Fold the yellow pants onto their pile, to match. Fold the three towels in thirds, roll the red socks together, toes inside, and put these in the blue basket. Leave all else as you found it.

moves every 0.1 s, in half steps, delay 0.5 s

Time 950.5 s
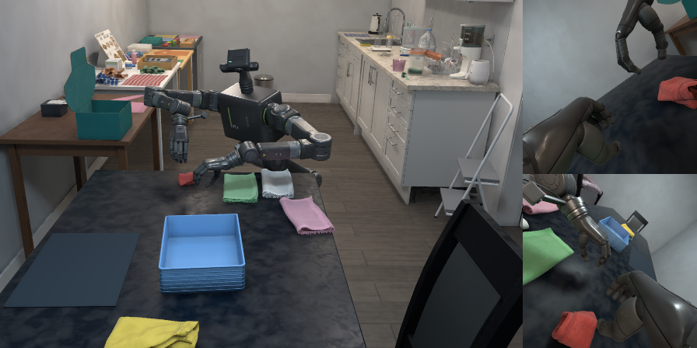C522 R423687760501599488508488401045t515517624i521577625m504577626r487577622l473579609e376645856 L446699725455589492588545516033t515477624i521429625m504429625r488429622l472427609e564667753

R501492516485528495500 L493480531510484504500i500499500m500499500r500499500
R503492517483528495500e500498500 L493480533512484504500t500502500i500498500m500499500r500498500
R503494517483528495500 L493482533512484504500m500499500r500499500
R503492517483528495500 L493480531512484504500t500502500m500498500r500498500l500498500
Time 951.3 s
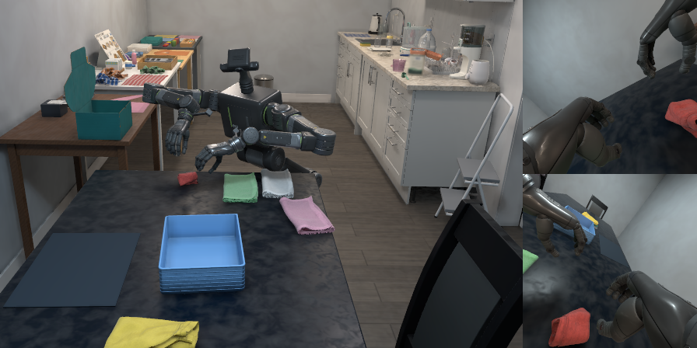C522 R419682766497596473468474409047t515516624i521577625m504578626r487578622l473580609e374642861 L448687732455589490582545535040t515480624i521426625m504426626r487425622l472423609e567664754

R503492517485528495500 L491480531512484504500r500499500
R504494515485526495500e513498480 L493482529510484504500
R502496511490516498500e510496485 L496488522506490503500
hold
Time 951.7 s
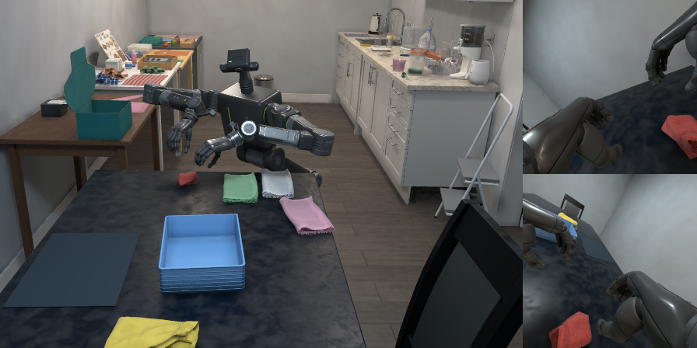C522 R420681769494593463450465421047t515516624i521577625m504578626r487578622l473580609e375643859 L446683738454588491576544547044t515482624i521424625m504424626r487423622l472421609e565664753

hold
R500498502500500500500
hold
B499502499
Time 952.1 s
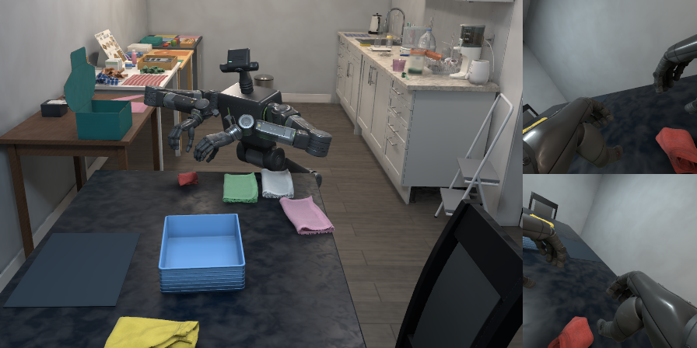C522 R420680771489588455434459437047t515516624i521577625m504578626r487578622l473580609e377644855 L444680744453588492569542559046t515484624i521423625m504423626r487422622l472420609e561664752

B495506497
B489513494
B483520491
B477528488
B472534485
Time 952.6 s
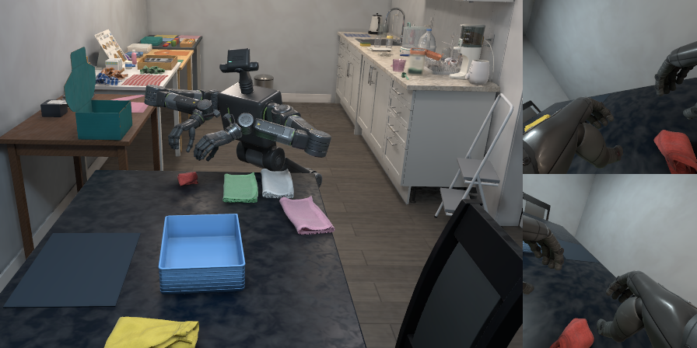C522 R420680771487587453432458440047t515516624i521577625m504578626r487578622l473580609e378643854 L444679745452587492568542560046t515484624i521423625m504423626r487422622l472420609e561664751

B468540482
B464545480
B461548479
B458553477
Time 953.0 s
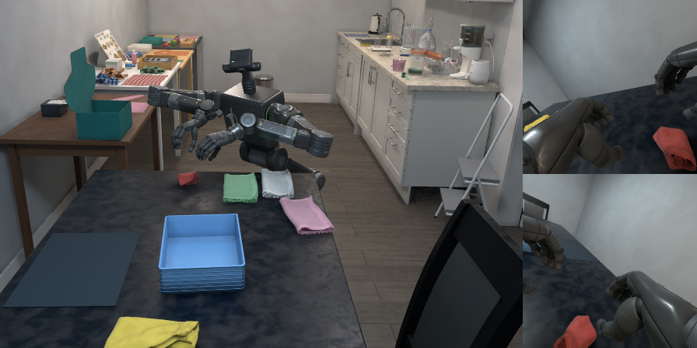C522 R424680773487587453431458441047t515516624i521577625m504578626r487578622l473580609e384643856 L448680746452588493569542559046t515484624i521423625m504423626r487422622l472420609e565664750

B456555476
B454557474
B454557474
B454558475
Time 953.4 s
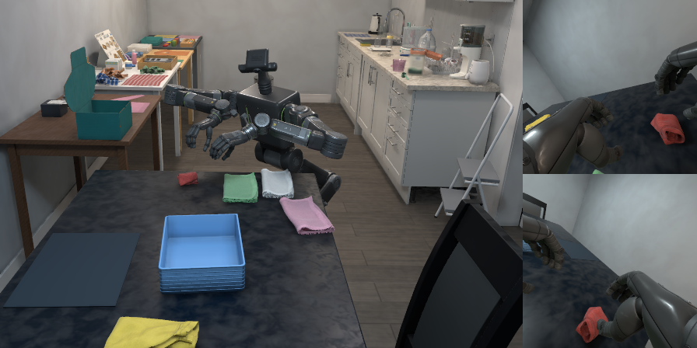C522 R440679775484587454429458444047t515516624i521577625m504578626r487578622l473580609e403643861 L462679748452587495571542556046t515484624i521423625m504423626r487422622l472420609e579664746

R500498502 B455556476
B457554476
B460551477
B463547479
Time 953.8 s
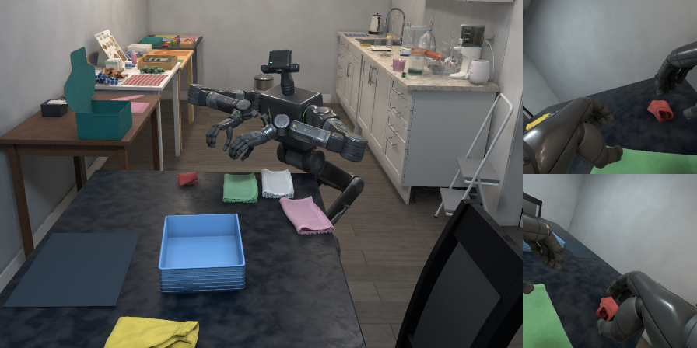C522 R462680778481587455425458449047t515516624i521577625m504578626r487578622l473580609e431643866 L482679749451587499575542551046t515484624i521423625m504423626r487422622l472420609e599664740

B467541482
B471536484
B475530486
B481523490
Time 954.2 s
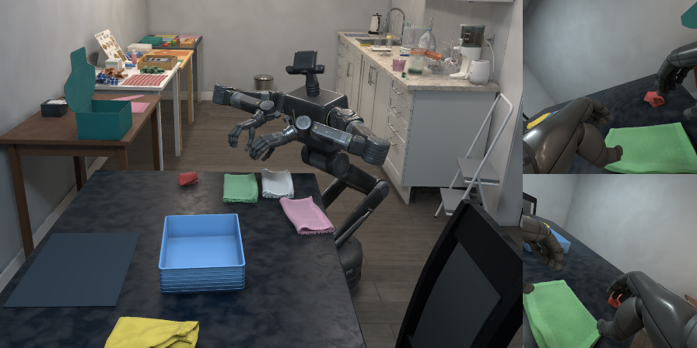C522 R485679779478587457422458454047t515516624i521577625m504578626r487578622l473580609e460644869 L503679749451587502578542545046t515484624i521423625m504423626r487422622l472420609e618664731

B486516493
B492509496
B497505498
B500506498
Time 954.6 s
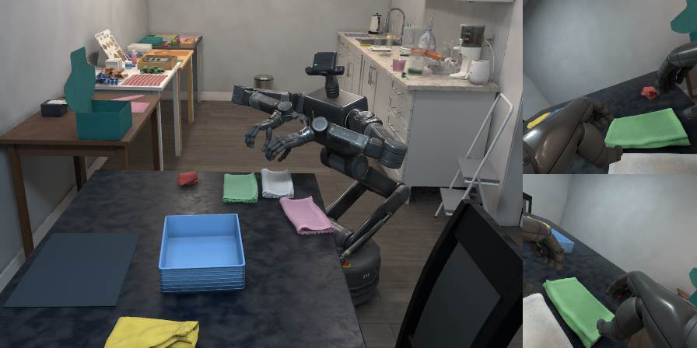C522 R502680779476587458419458459047t515516624i521577625m504578626r487578622l473580609e482644870 L518680748452587505581542541046t515484624i521423625m504423626r487422622l472420609e632665724

B499513496
B497522493
B496531491
B495538489
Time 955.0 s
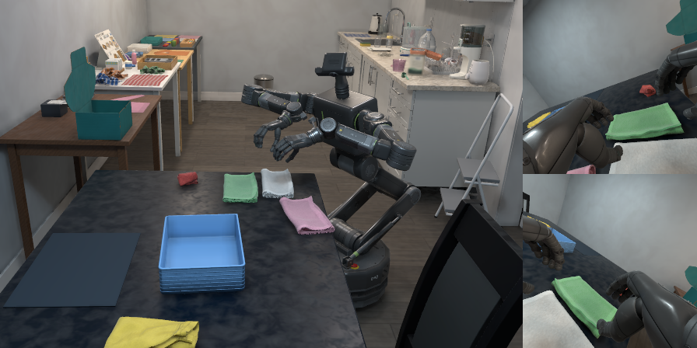C522 R510680779475587459418458461047t515516624i521577625m504578626r487578622l473580609e492644871 L525680747452587506582542539046t515484624i521423625m504423626r487422622l472420609e638665721

B494545487
B493550485
B493555484
B493560483
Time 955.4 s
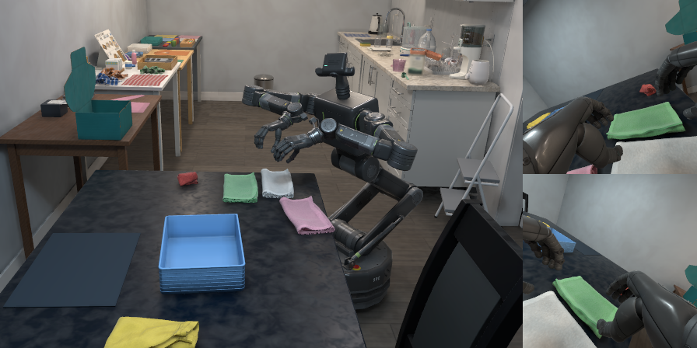C522 R511680777475587459418458462047t515516624i521577625m504578626r487578622l473580609e495644868 L526680745452588506582542538046t515484624i521423625m504423626r487422622l472420609e640664717

B493564482
B492567480
B492567480
B491569480
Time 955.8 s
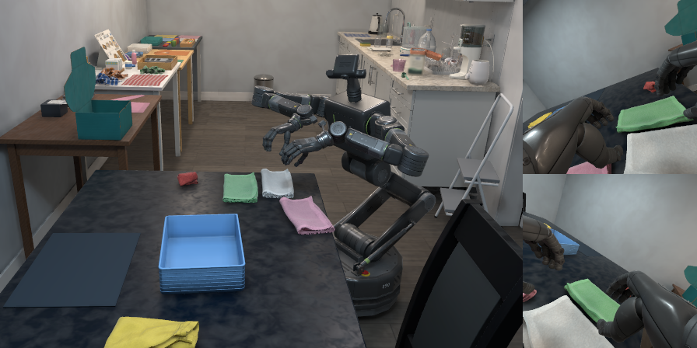C522 R520680767473587460416458465047t515516624i521577625m504578626r487578622l473580609e507643858 L534679734452587508584542535046t515484624i521423625m504423626r487422622l472420609e647664702

B491569480
B492569480
B493566480
B493563482
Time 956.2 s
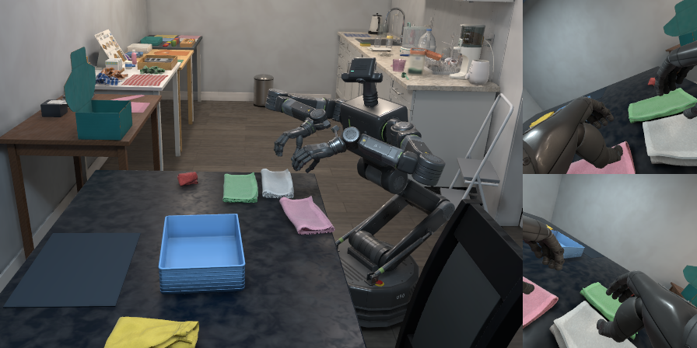C522 R532680751471587461415458469047t515516624i521577625m504578626r487578622l473580609e524643844 L544680718453587511585542531046t515484624i521423625m504423626r487422622l472420609e655664680

B493558483
B493554484
B494547486
B494542488
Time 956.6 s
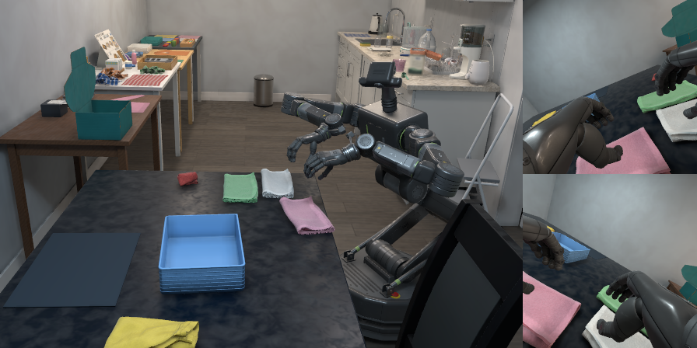C522 R544679734468587463413458474047t515516624i521577625m504578626r487578622l473580609e541643827 L555679700453587514587542525046t515484624i521423625m504423626r487422622l472420609e662664656

B495535490
B496528492
B498520494
B499512496
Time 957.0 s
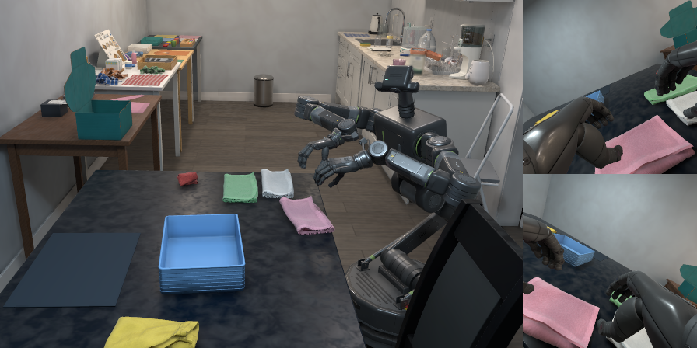C522 R553680718467587465412458479047t515516624i521577625m504578626r487578622l473580609e555644812 L562680684454587516588542521046t515484624i521423625m504423626r487422622l472420609e667664635

hold
hold
hold
hold
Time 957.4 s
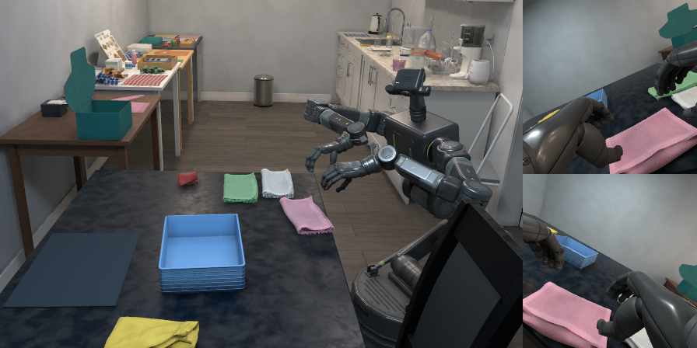C522 R559680708466587466411458481047t515516624i521577625m504578626r487578622l473580609e564644802 L567680674455587517589542518046t515484624i521423625m504423626r487422622l472420609e670664621

hold
R496524501t500499500i500501500m500501500r500501500l500501500 L498524502500498498500t500501500i500498500m500498499r500499500l500499500
R491550505500498498500t500497500i500503500m500502500r500502500l500502500 L493550505t500502500i500497500m500497499r500498500l500498500
R487568506501496496500l500502500 L491568507501496496500m500497500
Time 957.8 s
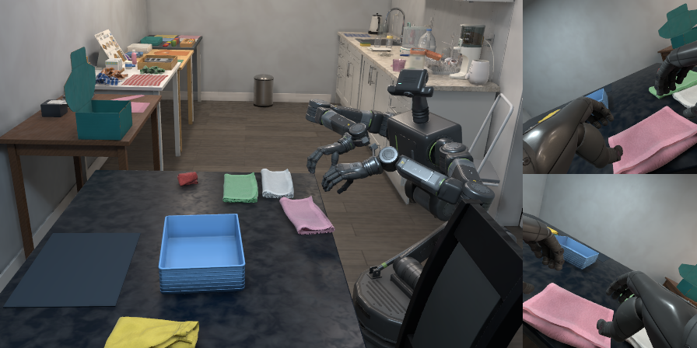C522 R560680707465587466411458482047t515516624i521577625m504578626r487578622l473580609e565644800 L567680672455587518589542518046t515484624i521423625m504423626r487422622l472420609e670664619

R487566506501496496500m500502500r500502500l500502500e497534508 L491566505t500503500i500498500m500498500r500497500l501498500
R487566506501498496500t500498500i500501500r500502500l500502500 L493566505501496496500
R489562504501498496500 L493562505m500499500
R493552503 L495552503501498496500
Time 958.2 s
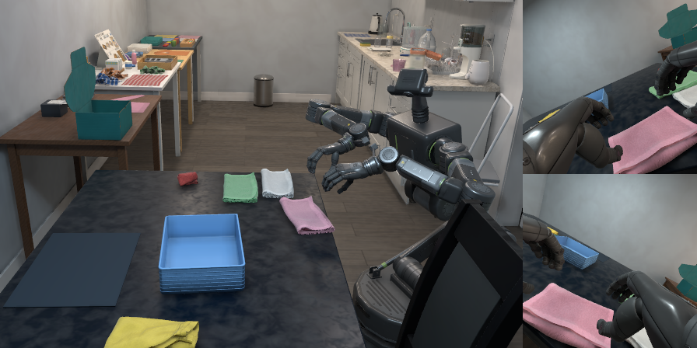C522 R560681707465587466411458482047t515516624i521577625m504578626r487578622l473580609e565644800 L567681672455588518589542518047t515484624i521423625m504423625r487422622l472419609e671665619

R498538502 L498540502
R502532502500500498500e498516498 L502532502
R502532502e501514494 L502532502500500498500
R502532502500500498500 L502532502
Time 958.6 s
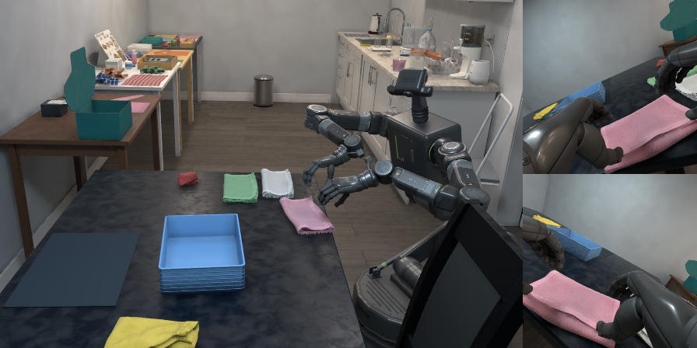C522 R557695707468589466411460480052t515513624i521580625m504580626r487581622l472583609e564652801 L565695672457589517589540520053t515487624i521420625m504420625r487419622l473417609e669670619

R502530502500500498500 L500528502500500498500
R502520502 L502520502
R500506502
R502498502500500500500
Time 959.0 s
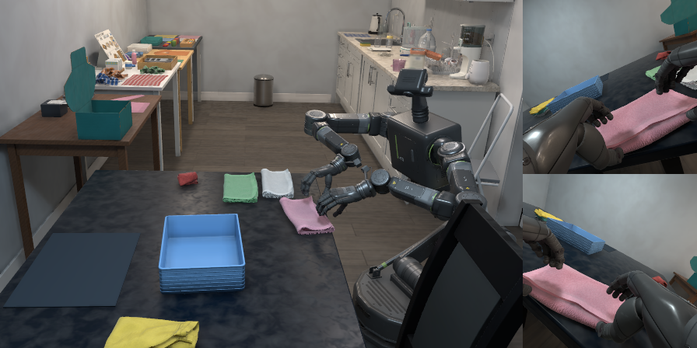C522 R556704707470589466410462479053t515512624i521580625m504581626r487581622l472584609e564658802 L564704673458589517590538521053t515487624i522420625m504419625r487418622l473417609e669675620

hold
hold
hold
R498500502501500494500t500501500m500499500r500498500l500498500 L498500502501500492500t500498500i499502500m500502500r500502500l500502500
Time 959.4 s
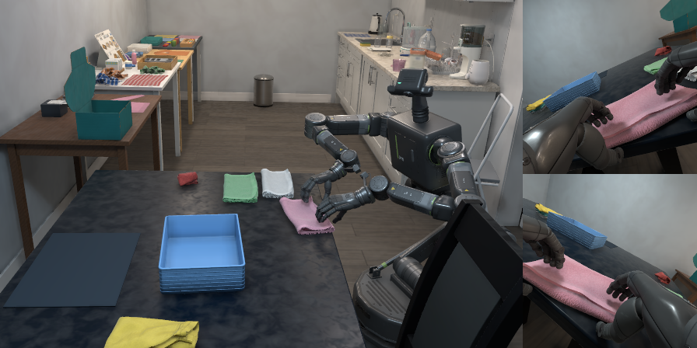C522 R556710708472590467409463479053t515512624i521580625m504581626r487581622l472584609e564661801 L564710673460590517591537521053t515487624i522420625m504419625r487418622l473417609e669677621

R496502501502500486500t500506500i500497500m500498500r500496500l500496500 L496502501502500486500t501494500i499503500m500501500r500504500l500504500
R493504503505500485500t500503500i500498500m500497500r500498500l500498500 L493504503503500484500t500497500i500502500m500502500r500502500l500503500e476486500
R495504503505500485500t500505500i500498500m500499500r500496500l500496500 L495504503503500484500t500496500i500502500r500504500l500503500
R495504503505500485500t501512499i499493499m500496499e499492506 L496502501503500484500t501489499i500506500m500504500r500506500l500505500
R494500501503500484500t500504500i500495500m500495500r500495500l500495500 L496500501503500484500t500496500i500505500m500504500r500505500
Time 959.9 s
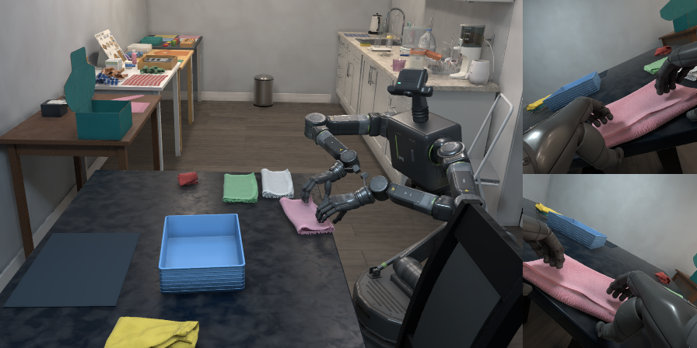C522 R556710708472590467409464478053t515512624i521580625m504581626r487581622l472584609e564661801 L564710673460590518591536522053t515487624i521420625m504419625r487418622l473417609e669677621

R496500501t500502500i500496500m500495500 L496500501501500492500t500498500i500504500m500505500
R496500501500500500500t500503500i500498500m500498500r500494500l500495500 L498502502500500500500t499499501i500504500m500505500r500504500l500504500
R498500502499500506500t501515497i500492499m500496499r500495500l500495500 L498500502499500506500m500505500r500504500
R498500502497500506500t502525493i499487497m500494498 L498498502497500506500t500497500i500505500m500505500r500505500l500505500
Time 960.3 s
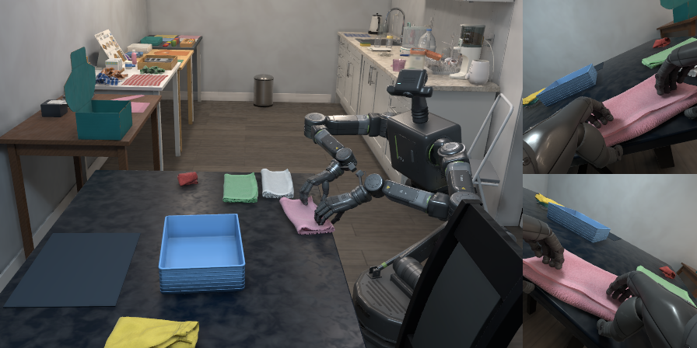C522 R555712708482594470406474478046t515517624i521578625m504578626r487578622l472579609e563661803 L564712673470593520594526522047t515483624i521422625m504421625r487422622l473421609e665675621

R498500502497500506500t502522493i500488497m500493498r500496500l500496500 L498500502497500506500t500496500i500504500m500505500r500505500
R496500501499500506500t501515495i500491498m500493499r500495500l500496500 L496500501499500506500t500495500i500505500m500505500r500505500l500505500
R498500502498500510500i500493499m500494500r500495500l500496500 L498500502498500510500m500505500r500504500
R498500502496500513500t500508498i500492498m500494499r500495500l500496500 L498498500498498514500t500494498i500504499m500502499r500506500l500505500
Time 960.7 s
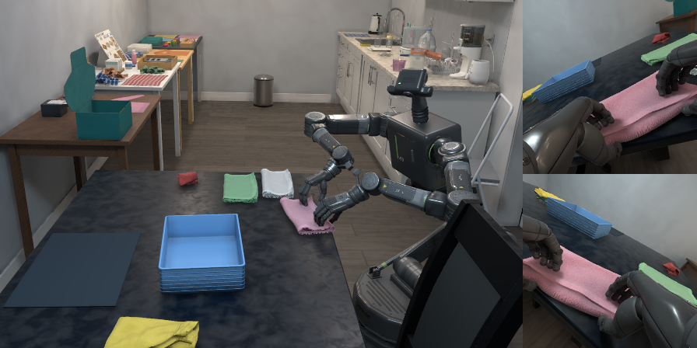C522 R554712708486594470405479477035t516523624i521572625m504574625r487573622l472574609e564660803 L563712673474594520595522522036t515478624i521429625m504426625r487427622l473426609e663674621

R500500502495500515500t500509497i499491498m500494499r500495500l500496500 L500500500495498515500t501484495i500509497m500505498r500506500l500505500
R500500502495500515500t500510497i499490498m500494499r500495500l500496500 L500498502495500515500t502476491i500513496m500507497l500505500
R500500502497500516500t500510496e501502492 L500500502495500515500t502479493
R500500502495500515500t500511496i500489497m500494499r500496500l500497500 L500500500497500516500t501486495r500502500
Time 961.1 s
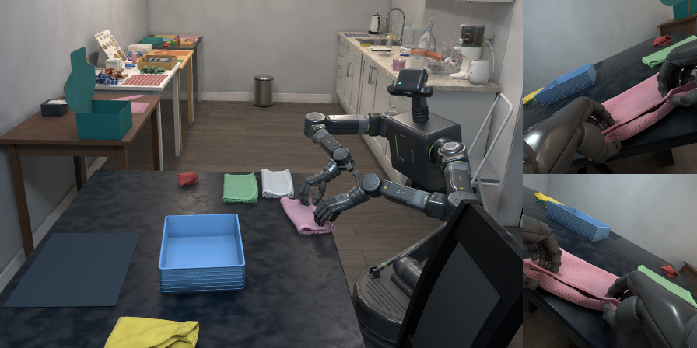C522 R553712707482593469406474477008t517543619i521563624m504568624r487568622l472569609e564661803 L562712673470593519594526522026t515474625i521434625m504432625r487433622l473431609e663675621

R500500502495500515500t500513495i500489496m501494498r500496500l500497500 L500500500497500516500t501487495i499510497m500504499r500502500l500501500
R500502502495500515500i500489496 L500500502497500516500t501487495m500505499r500503500l500501500
R500500502497502516500i500488496m500494498r500497499l500498500 L498498502495500515500i499511496l500502500
R500500502498502514500t500513494m500494498 L500498502496500513500t501486494i499512496m501505499
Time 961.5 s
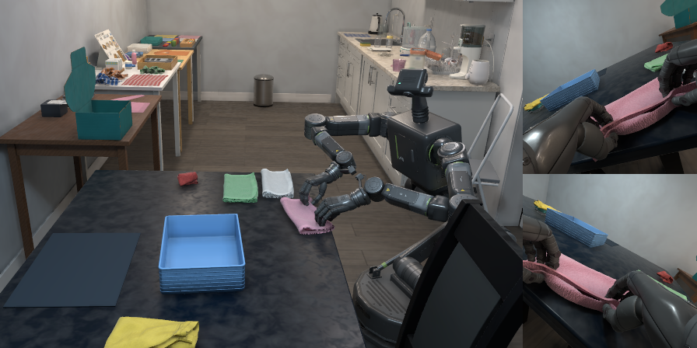C522 R553712707472590467409464478005t517543620i520562624m504564624r487563622l472564609e564662803 L561712672460590516591536521007t516460621i521440624m504437624r487438622l473437609e665677621

R502500502496500513500m500494498 L502500502498500514500r500502500l500502500
R502500502496500513500t500514494i499488496r500498500l501499500 L502500502498500514500t501486494m500506498
R502500502496500510500m500494498 L502498502498500510500i500513496
Lt501485494r500502500l500501500
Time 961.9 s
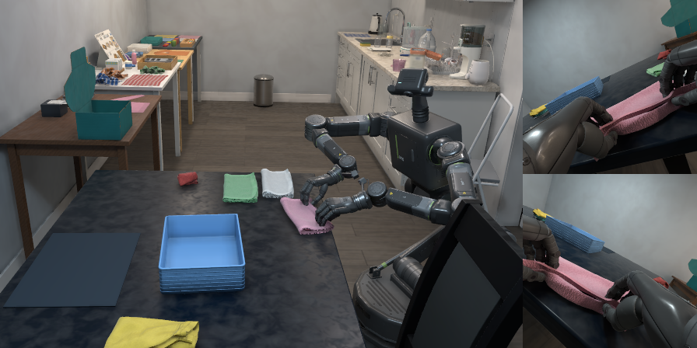C522 R552712707463586464414454479004t517543621i521561625m504563625r487560622l472561609e564663802 L560712672450586515586546520006t517459621i521439624m504438624r487440622l473439609e668680622

R500498502l500499500
Rt500514494i500487496m501493498 Ll500501500
Li500514495m501506498r500502499l500501500
Rt500515494r500498500l500499500
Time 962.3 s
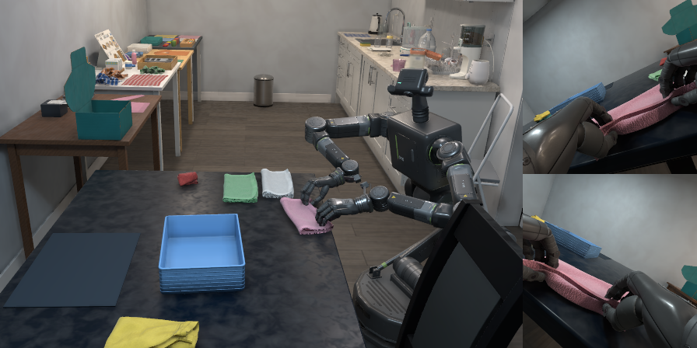C522 R552712707455581463418445481003t518543621i521561625m504562625r487558622l472560609e564666800 L560712672443581513582555519005t516459621i520439625m504439624r487442622l473441609e670683622

Ri499487495m500493497 Lt501484493
Rt500516493l500499500 Lm500506498
Rt500516493i499486495r500498499l500499500 Lr500502500
R500496502 L500496502
R494484501e498484500 L494484499l500501500
R488470498m501493497l500499500e498474502 L488470498
R484460497500500500500r500498500 L484460497m501506498
R486458498 L484458497
R486458500500500498500 L484458497
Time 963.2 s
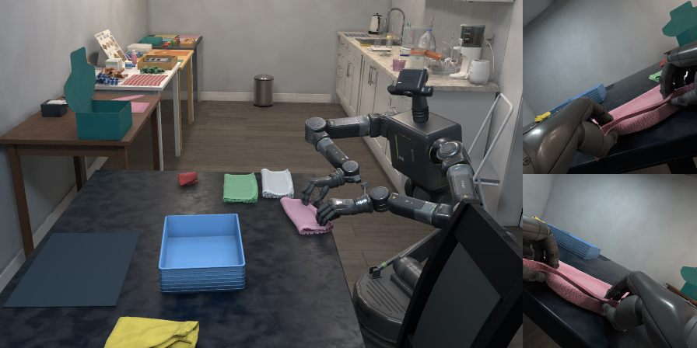C522 R552712707454580462419445481002t518543621i521560625m504561625r487557622l472558609e564666800 L560712672442581513581555519005t517459621i522440625m504439625r487443622l473442609e671684622

R482456499 L484456497
R474454496500500498500e499468508 L476452496500500498500i498514495
R466450495501498496500e501464508 L468450495501498496500t500483493e465470500
R461446492501498496500e500464510 L462448494501498494500r500501500
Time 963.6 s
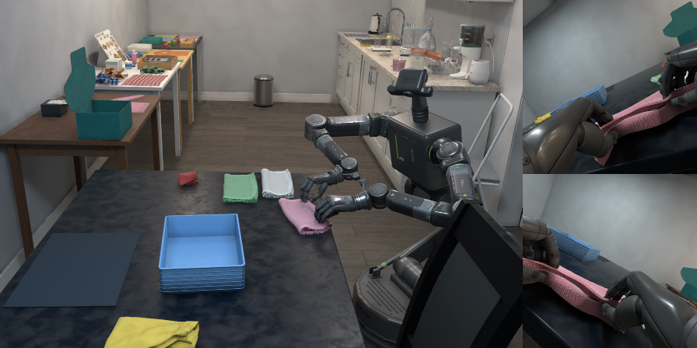C522 R550708706454581463419445481002t518543622i522560625m504561625r487555621l472557609e564662800 L558708672442581513581555519005t517459622i522440625m504439625r487444622l473443609e669682622

R461446494501498496500e502468511 L462446494m500507497
R461448494501498496500t500517493 L462446494501498496500i500515495l500501500
R462444494501498496500 L467444493501498496500
R473440494501498496500 L477440494501496496500t501482493r500501500
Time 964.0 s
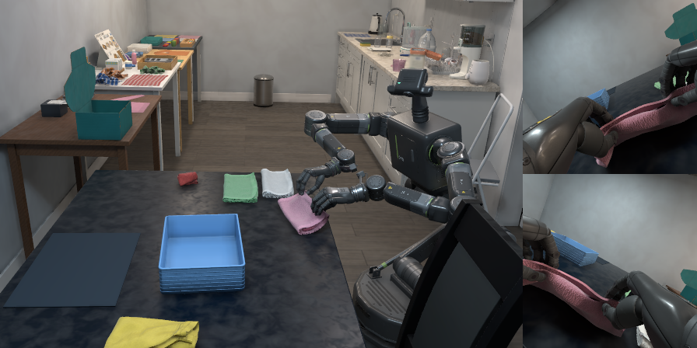C522 R546700706455581463418446480002t518543622i522560625m504561625r487554622l472556609e564657802 L554700671443581513582555519005t517459622i522440625m505440625r487444622l473443609e665678622

R483430495501496496500m500492497e506462503 L487430496501496496500
R489426494501496496500i498485494l500499500e507456505 L494426497501494496500t501481492m500507497
R489424494501494496500e508460501 L496424497i498515494m500508497r500501499l500501500
R489426494501494496500t500517492e508464501 L496424497500496498500i498516494
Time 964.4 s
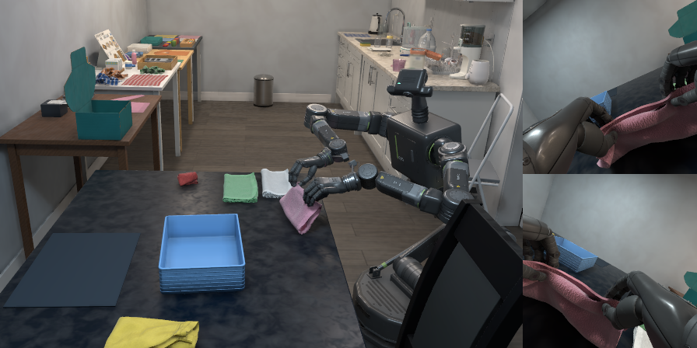C522 R538690703458583463417449479002t518543622i522560625m504561625r487554622l472556609e564650804 L546690669445583513583552521004t517459622i521440625m504440625r487445622l472443609e658672622

R488428496e508466499 L495426495501494496500
R488424496500496498500e509468497 L494424497501494496500
R488428496500496498500e509470495 L494430497r500501500
R494454499500496498500 L498454500500496498500t501481492
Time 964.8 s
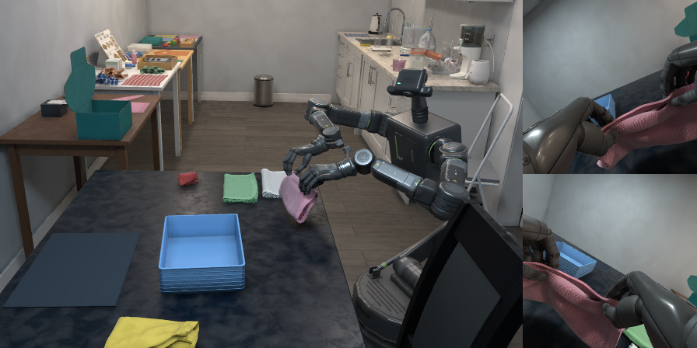C522 R533677702462585463416452476002t518544622i522560626m504560625r487554622l472556609e565643805 L543677667448584512584549524004t517459622i522440626m504440625r487446622l472444609e653666623

R498480500
L502496500
hold
hold
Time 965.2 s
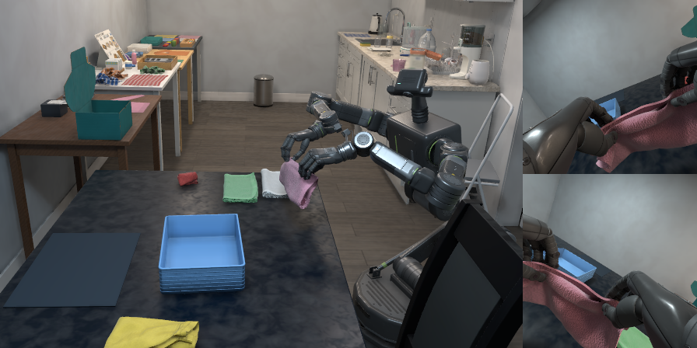C522 R531663700465586462416454473002t518544622i520560625m504560625r487554622l472555609e567636805 L542663666449586511584546527004t517459622i521441626m504440625r487447621l472445609e648659625

hold
hold
R501496506
hold
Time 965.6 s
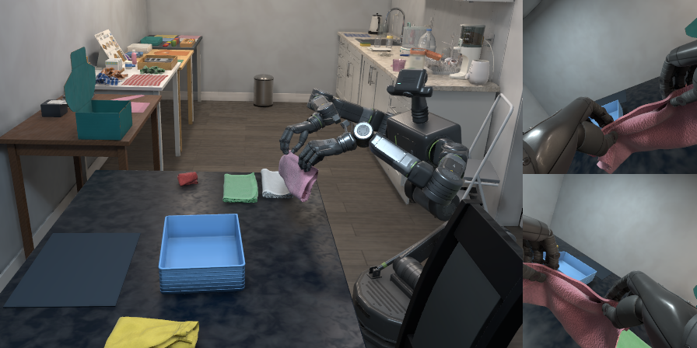C522 R530657699467586462416455471001t518544622i520560625m504560625r487554622l472555609e568633805 L541657666450586510584545528004t516459623i521441626m504440625r487447621l472445609e647656625

hold
hold
R502498502
hold
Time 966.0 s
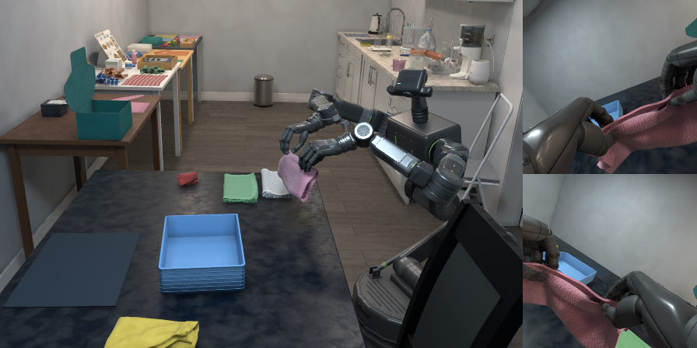C522 R530657699466586462416455472001t518544622i520560625m504560625r487554622l472555609e568633805 L541657666450586510584545528004t516459623i521441626m504440625r487447621l472445609e647656625

L502496502
hold
hold
hold
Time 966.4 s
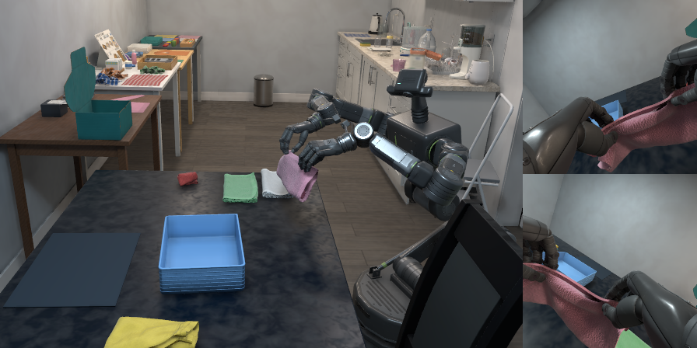C522 R530657700467586462416455472002t518544622i520560625m504560625r487554622l472555609e568633805 L541657666450586510584546528004t516459623i521441626m504440625r487447621l472445609e647656625

hold
hold
B502500499
B508499495
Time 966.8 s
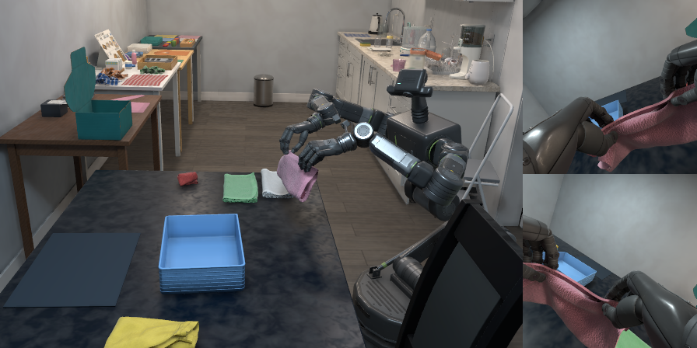C522 R530657700466586462416455472002t518544622i520560625m504560625r487554622l472555609e568633805 L541657666450586510584545528004t516459623i521441626m504440625r487447621l472445609e647656625

B517498489
B528498483
Lt501480491m501508497 B537497478
B546496472
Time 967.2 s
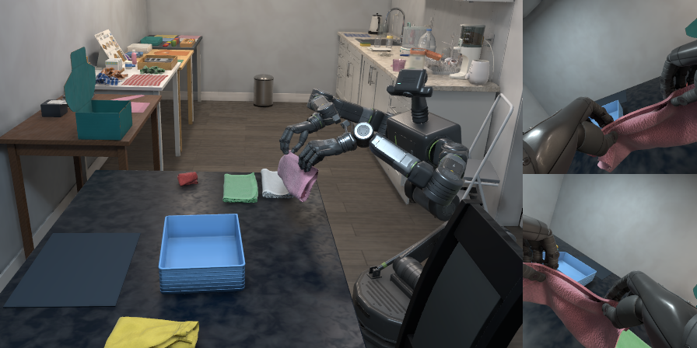C522 R530657700466586462416455472002t518544622i520560625m504560625r487554622l472555609e568633805 L541657666450586510584545528004t516459623i521441626m504440625r487447621l472445609e647656625

Ll500501500 B551495468
Rr500499500 B555495466
B558494464
B560494463
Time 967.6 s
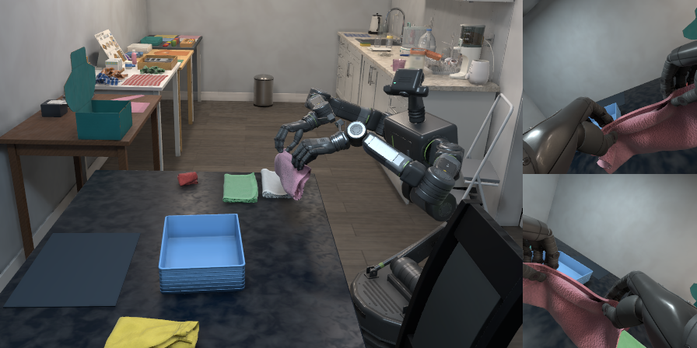C522 R523657703465586463415454474002t518544622i520560625m504560625r487554622l472555609e563634807 L533657668450586512585546526004t516459623i521441626m504440625r487447621l472445609e637656625

B558494464
B556495466
Lt501480491 B550495469
B545496472
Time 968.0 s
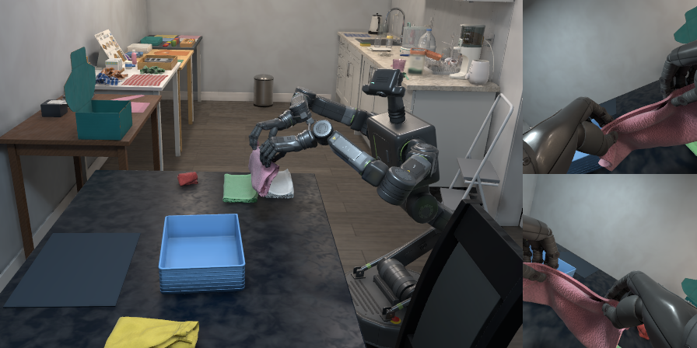C522 R498657712462586466413455481002t517544622i520560625m504560625r487554622l472555609e547634813 L505658677452586516587545519004t517459623i521441626m504441625r487447621l472446609e605656625

B538496477
B529498482
B519498488
B509500494
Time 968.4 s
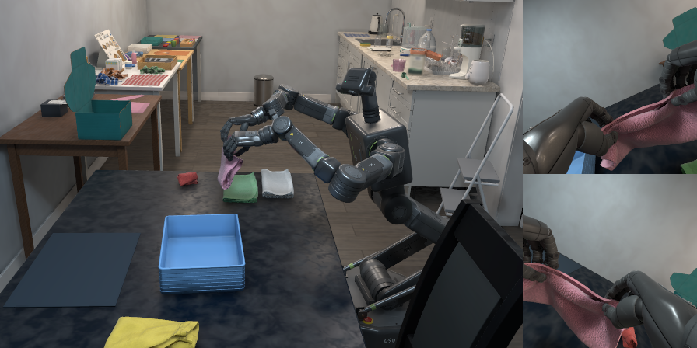C522 R470658727459586470411455491002t517544622i520560625m504560625r487553622l472555609e530633821 L473658691454586521589545509004t517459623i521441626m504441625r487447621l472446609e568656629

B502504499
B501513500
B504525500
B507537500
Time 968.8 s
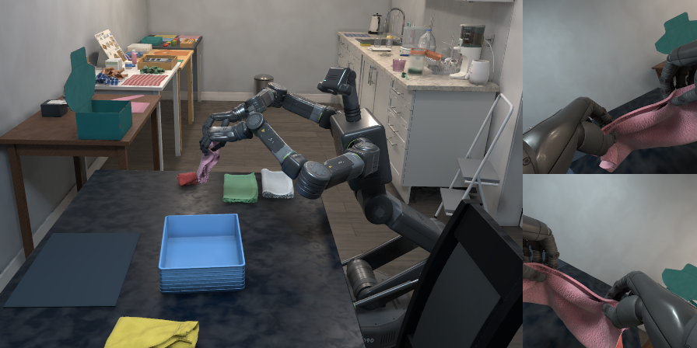C522 R452657738457586473411455497002t517544622i520560625m504561625r487553622l472555609e519633828 L453657702455586524589545503004t517459623i521441626m504441625r487447621l472446609e543656633

B509546500
B510554501
B511560500
B512564500
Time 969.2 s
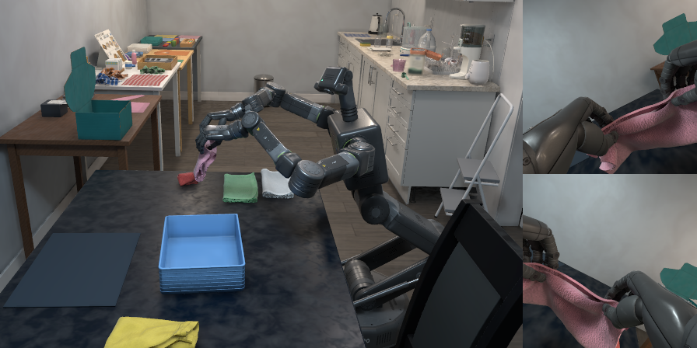C522 R451656739456586473411454498002t517544622i520560625m504561625r487553622l472555609e517633828 L452656703455586524589546502004t517459623i521441626m504441625r487447621l472446609e540656632

B512566500
B512565500
B512563500
B511559500
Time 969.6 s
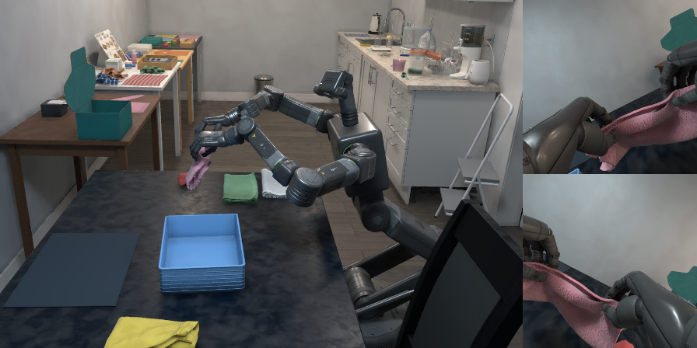C522 R447658720457586473411455498002t517544622i520560625m504561625r487553622l472555609e514633809 L448658684456586524589545502004t517459623i521441626m504441625r487447621l472446609e537656614

B509551500
B508543500
B506533500
B504523500
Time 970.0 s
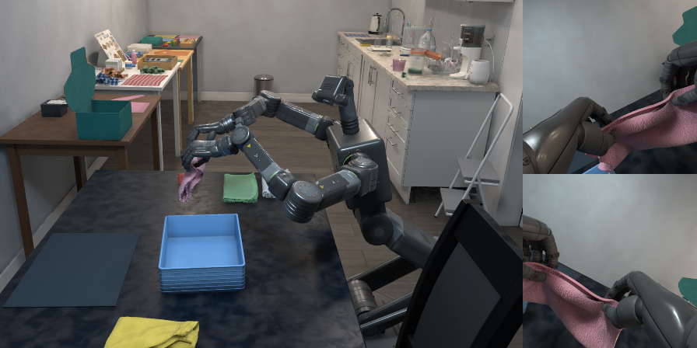C522 R443657692457586473411455498002t517544622i520560625m504561625r487553622l472555609e510633782 L444657657455586525589545502004t517459623i521441626m504441625r487447621l472446609e533656587

B502511500
hold
hold
hold
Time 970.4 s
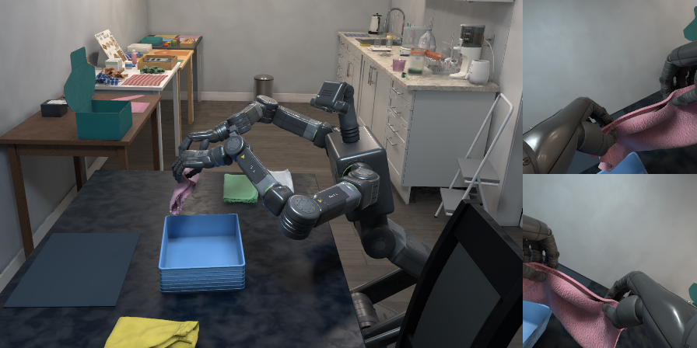C522 R439657670457586474411455498002t517544622i520560625m504561625r487553622l472555609e507633761 L440657634455586525589545502004t517459623i521441626m504441625r487447621l472446609e529656565

hold
hold
hold
hold
